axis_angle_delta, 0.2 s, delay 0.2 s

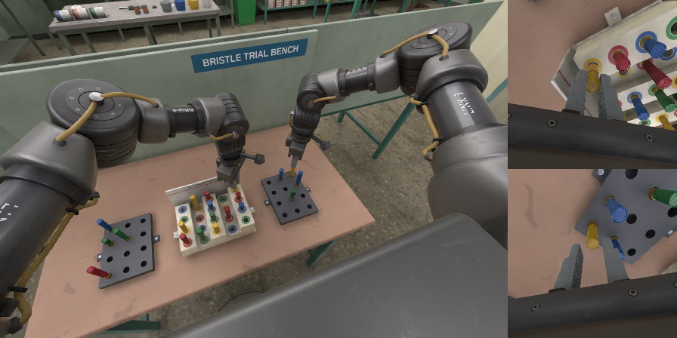R 532 -337 113, 0 0 -100, -75 67 0, 27. L 507 -93 124, 0 0 -100, -77 64 1, 15. Base. Camera 121 -26 688, 58 -21 -79, -34 -94 0

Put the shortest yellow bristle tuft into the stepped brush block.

right position: 0.0 0.1 -2.3
left position: 0.0 0.0 -2.7; gripper: 0.0
base: 0.0 0.0 0.0
